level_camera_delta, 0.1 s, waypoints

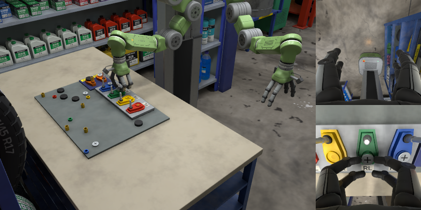R -189 778 1319, 0 100 0, -63 0 77, 23, tips 19 -21 131, 18 18 131, -18 15 130, -18 -15 130. L 533 750 1176, 0 100 0, -86 0 -51, 126, tips 18 74 147, 18 -74 147, -18 -74 147, -18 74 147. Base. Camera 826, -1 55 83, 100 1 0

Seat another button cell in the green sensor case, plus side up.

R500505500500502500496t500502499i500497499m500499500r500500500 L500500500500500500500 B500500500
